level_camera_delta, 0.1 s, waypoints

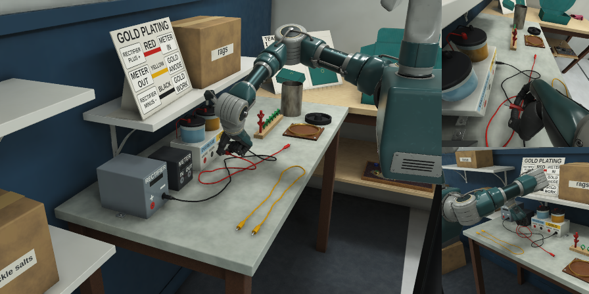R 6 546 1183, -41 90 15, 67 18 72, 1, tips 17 35 106, 19 56 107, 7 45 63, -10 43 56, -22 41 51. Base. Camera 614, 0 40 92, 100 1 0

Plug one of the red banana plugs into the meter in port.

R482506463499493501501t500504498i500497498m500500500r500499501l500500500 B499500500
